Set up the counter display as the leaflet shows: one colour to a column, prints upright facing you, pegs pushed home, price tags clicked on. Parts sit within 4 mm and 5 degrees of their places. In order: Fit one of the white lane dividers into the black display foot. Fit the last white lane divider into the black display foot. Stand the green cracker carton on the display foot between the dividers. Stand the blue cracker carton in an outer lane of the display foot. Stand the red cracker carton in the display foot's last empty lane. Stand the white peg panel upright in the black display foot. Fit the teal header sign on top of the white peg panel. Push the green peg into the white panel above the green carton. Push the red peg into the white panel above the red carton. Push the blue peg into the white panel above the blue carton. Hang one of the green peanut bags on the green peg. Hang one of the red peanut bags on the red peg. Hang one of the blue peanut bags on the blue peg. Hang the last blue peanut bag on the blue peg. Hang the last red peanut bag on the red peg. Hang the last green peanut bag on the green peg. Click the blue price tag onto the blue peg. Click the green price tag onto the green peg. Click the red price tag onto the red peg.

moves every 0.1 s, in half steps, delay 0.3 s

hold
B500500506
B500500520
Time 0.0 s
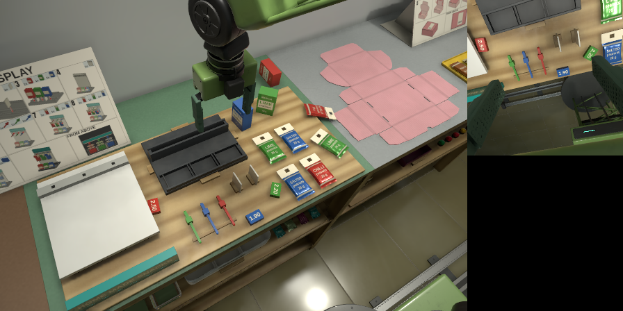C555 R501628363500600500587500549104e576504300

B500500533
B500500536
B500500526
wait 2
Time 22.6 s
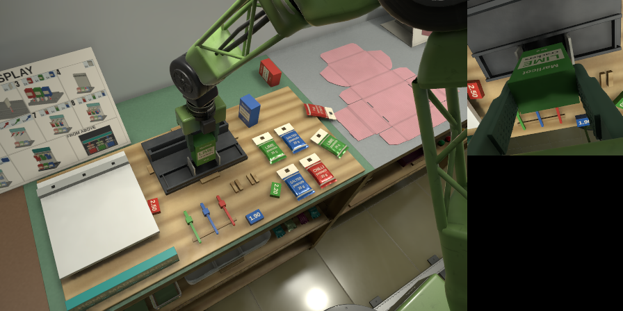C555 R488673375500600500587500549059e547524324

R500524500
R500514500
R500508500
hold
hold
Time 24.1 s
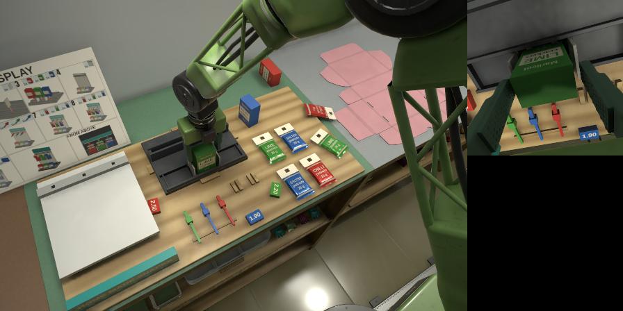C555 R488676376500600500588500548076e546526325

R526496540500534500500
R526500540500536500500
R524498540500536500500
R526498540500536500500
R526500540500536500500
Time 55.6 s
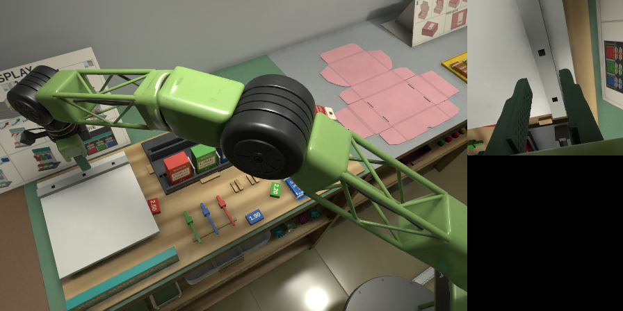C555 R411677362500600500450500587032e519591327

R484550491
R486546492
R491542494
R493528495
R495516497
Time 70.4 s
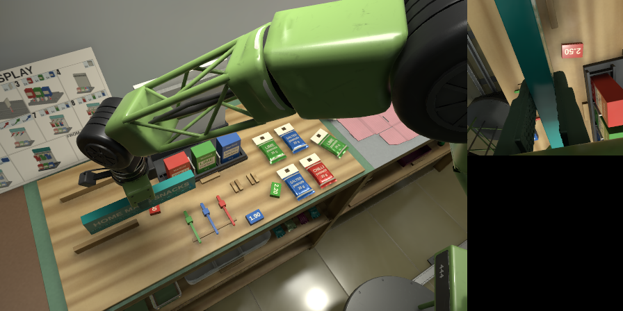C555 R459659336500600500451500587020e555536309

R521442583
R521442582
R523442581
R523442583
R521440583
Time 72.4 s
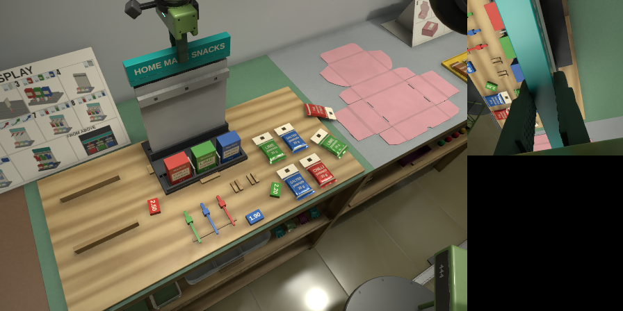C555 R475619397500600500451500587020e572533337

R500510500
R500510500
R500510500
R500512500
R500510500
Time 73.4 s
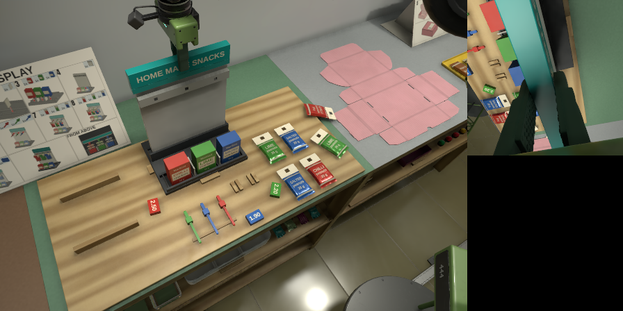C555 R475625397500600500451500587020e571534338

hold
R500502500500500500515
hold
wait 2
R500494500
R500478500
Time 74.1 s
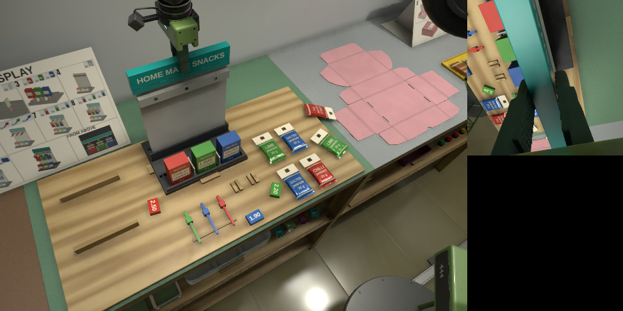C555 R475625397500600500451500587034e571534338

R501462496
R505452483500506500500
R510460466500514502500
R518480444501524504500
R523500429501532506500
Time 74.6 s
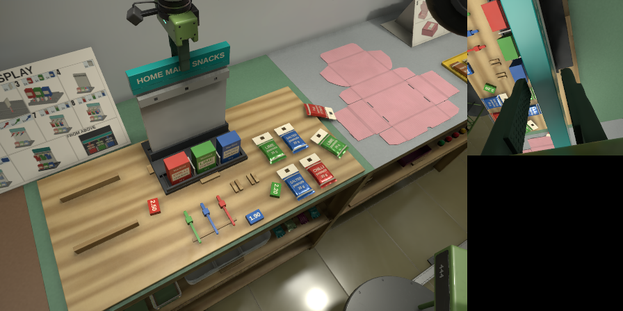C555 R475619396500600500451500587035e572532336

R523516425503536506500
R519526427503536506490
R514538432501534506500
R511548439501534508500
R506560444501534506500
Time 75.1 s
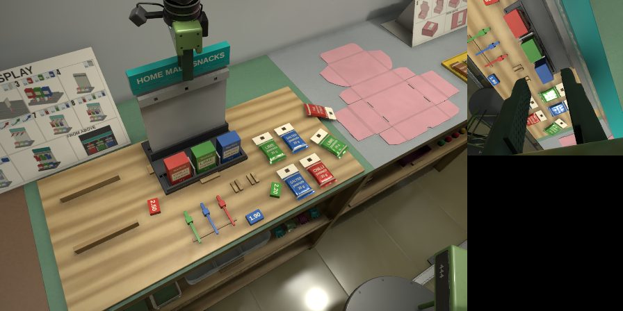C555 R481618379495600503476496597035e582521324

R503566449501534506500
R499570451501536506500
R503568451501536506500
R501568449501534506500
R501568451501534508500
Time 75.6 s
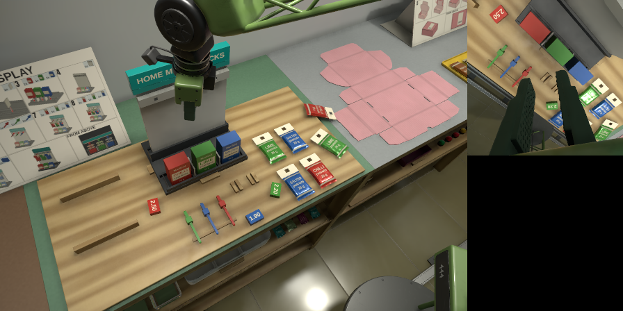C555 R483635362490599507514494599025e582519316

R503570449501534508500
R503570451501534506500
R501570449501536506500
R501568451501536506500
R503568451501534506500
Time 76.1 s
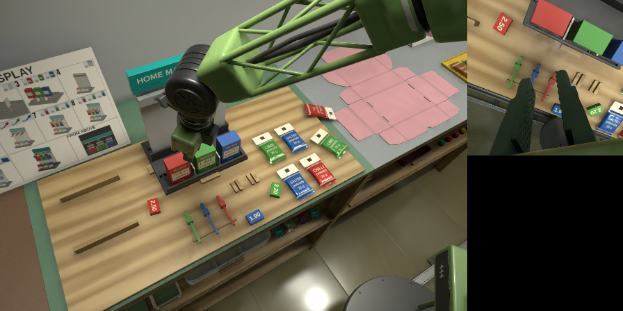C555 R483653350487598512542495590025e577520310

R503570451503534506500
R503570449503536506500
R501568451501534508500
R502564455501532508500
R503556459501528506500
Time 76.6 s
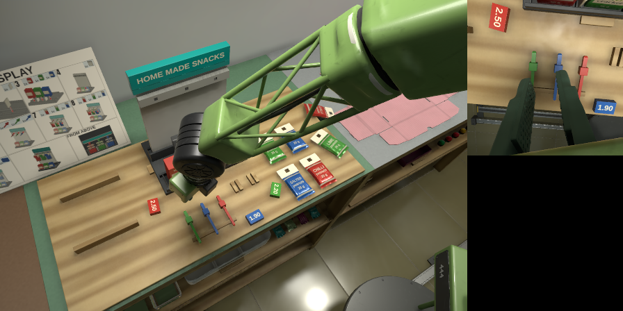C555 R484674334487597519573497569025e566526304

R503538471501520504500
R503524483500512502500
hold
hold
hold
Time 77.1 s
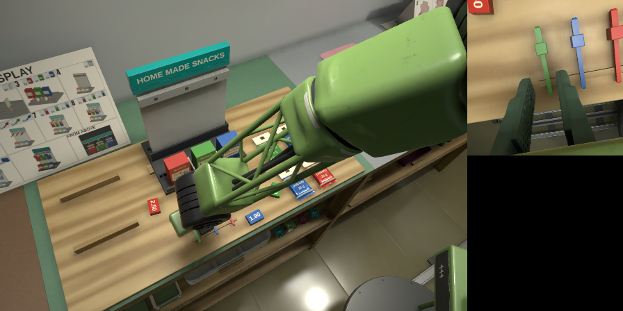C555 R485687326487597523586500551025e558531299

hold
R494514509
R489528520500502500500
R487540527
R486540525
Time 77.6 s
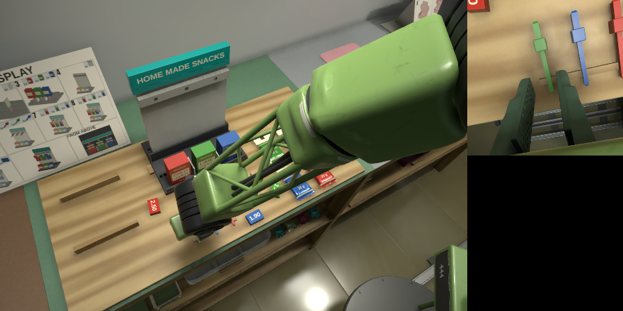C555 R484687325487596523586500550025e557532299

R488540521
R491534516
R494522511
R495514507
R499508504
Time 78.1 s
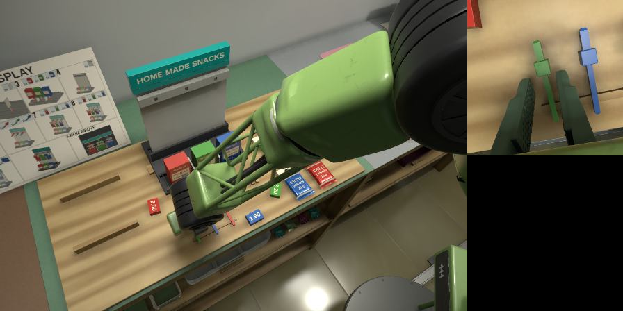C555 R481698332487597523587500550025e550540304

R500502502
hold
hold
R500500500500500500475
hold
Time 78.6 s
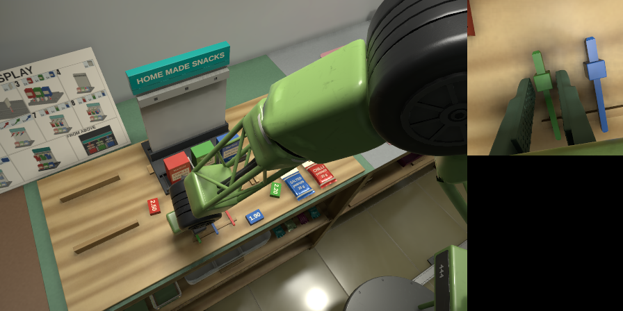C555 R480701333487596523587500550025e548542305

hold
hold
R500496500
R501474504
R500448512
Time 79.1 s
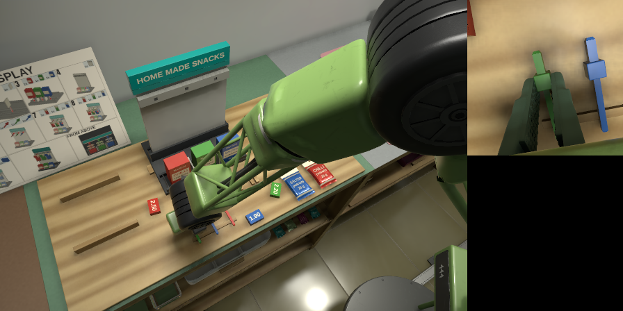C555 R480701333487596523587500550015e548542305

R502430534
R504424556
R506418568
R505418572
R505420572
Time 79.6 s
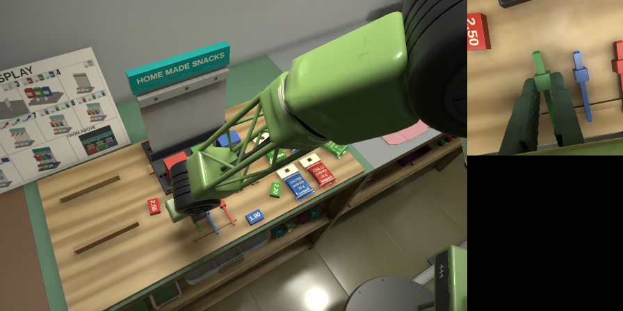C555 R481687340487597523587500550015e557534308

R505418572
R507418572
R505420572
R505420570
R505420572
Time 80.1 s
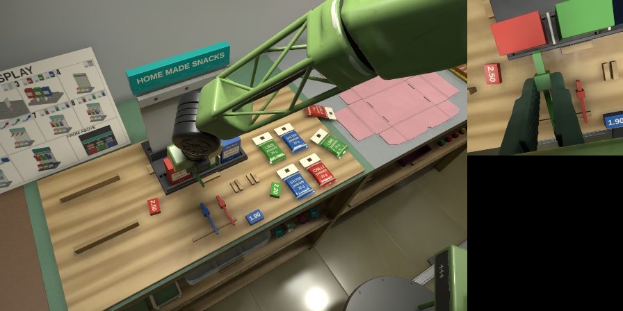C555 R482664360487597523587500550015e571525315

R505420572
R502428569
R496450558
R490476543
R490494524
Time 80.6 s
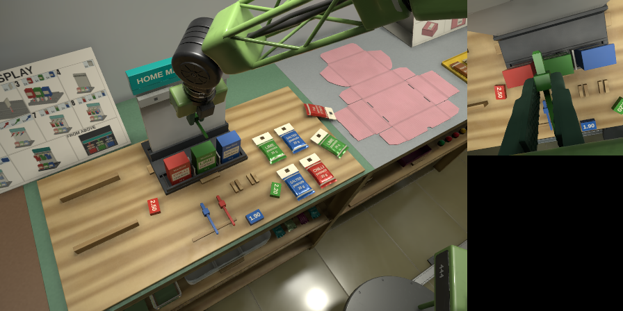C555 R484642380487597522587500550015e580521321

R497498507
hold
hold
hold
R499500504
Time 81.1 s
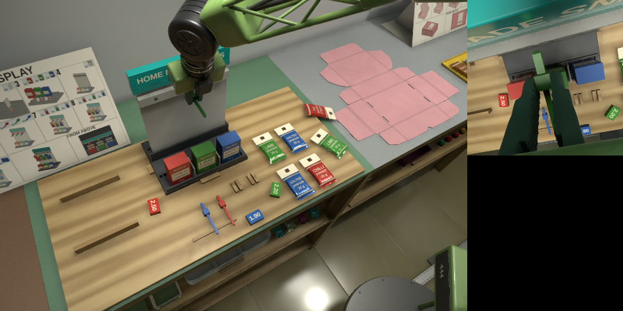C555 R482639385487596523587500550015e580522324

R496502509
R496502509
R494500509
R494500509
R494502511
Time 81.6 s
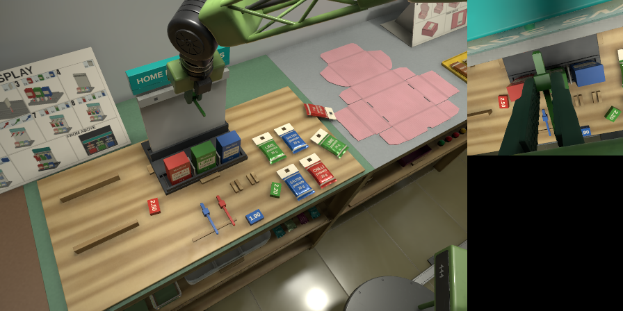C555 R481639387487597523587500550015e579523325

R496500509
R494500509
R492500512
R494500511
R494500509
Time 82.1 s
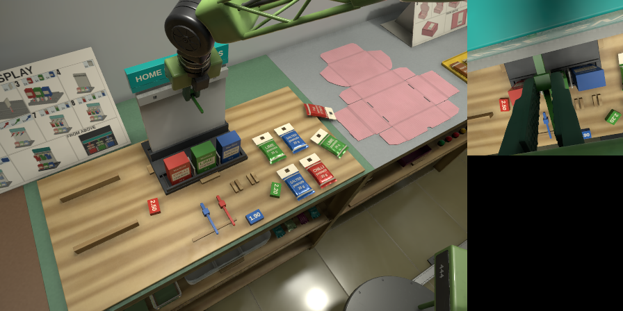C555 R480639389487597523587500550015e578524326

R494500509
R494500509
R494500509
R496500509
R495500507
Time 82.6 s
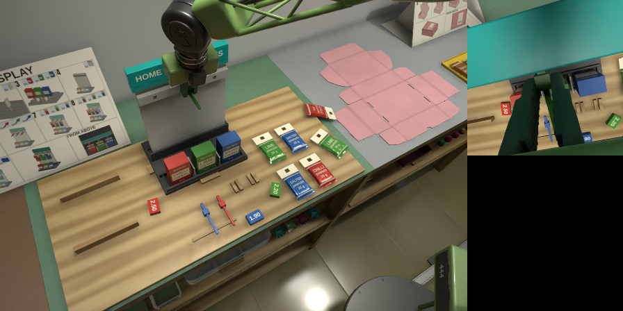C555 R478639392487597523587500550015e577526328

hold
hold
R500500500
hold
hold
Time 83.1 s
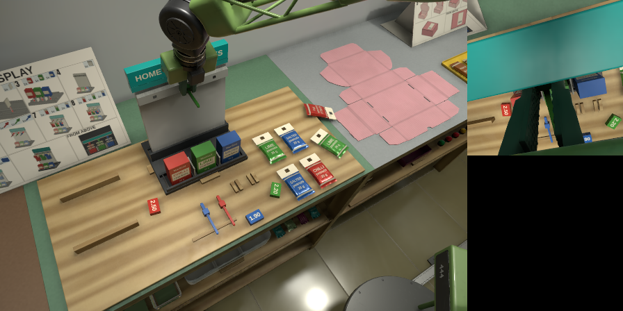C555 R478639393488597522587500550015e576526329

R498500502500500500500
hold
hold
R500500500
hold
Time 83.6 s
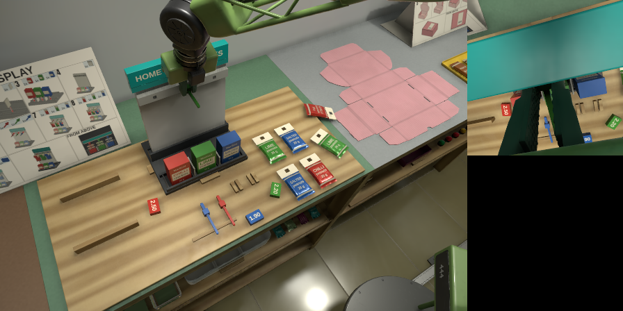C555 R478639393488597522587500550015e576526329

hold
hold
R500500500500500500510
hold
hold
hold
